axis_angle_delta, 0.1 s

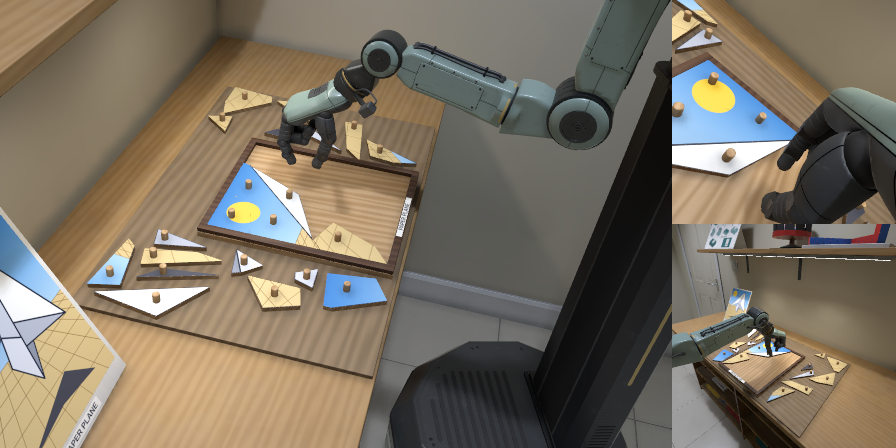R 538 -158 86, 1 0 -100, 98 -22 1, 16, tips 19 32 149, 20 80 150, 8 54 87, -14 48 79. Base. Camera 624 994 895, -11 -76 -64, -99 7 8

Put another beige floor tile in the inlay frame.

position: -1.6 -2.9 0.0; rotation: -0.04 0.06 1.00 9.5; gripper: 1.6; thumb: 0.0 0.0 0.0; index: 0.0 -0.1 0.0; middle: 0.0 0.0 0.2; ring: 0.0 0.0 0.0
base: 0.0 0.0 0.0
